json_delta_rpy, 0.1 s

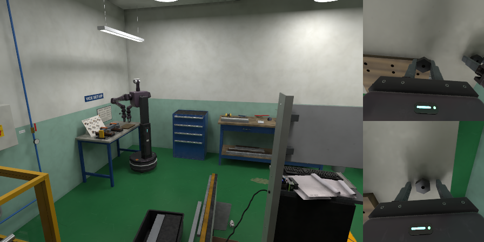R 524 -59 18, 0 0 -100, 50 -86 0, 65. L 429 101 78, 0 0 -100, 51 -86 0, 34. Base. Camera -3001 1993 1052, 68 -69 -25, -71 -70 0

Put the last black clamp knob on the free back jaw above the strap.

{"right": {"position": {"x": 0.1, "y": -0.5, "z": -0.5}, "grip": 0.23}, "left": {"grip": 0.00}}
